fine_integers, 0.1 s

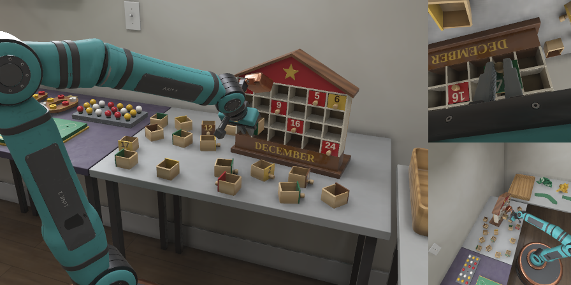R 575 -140 140, 67 3 -74, -5 100 0, 13. Base. Camera -515 -685 671, 77 47 -43, 52 -85 1
57504,-13976,14011,-563,24066,197,1254,0,0,0

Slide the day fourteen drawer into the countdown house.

58339,-13861,14016,-565,24062,199,886,-6,-20,0
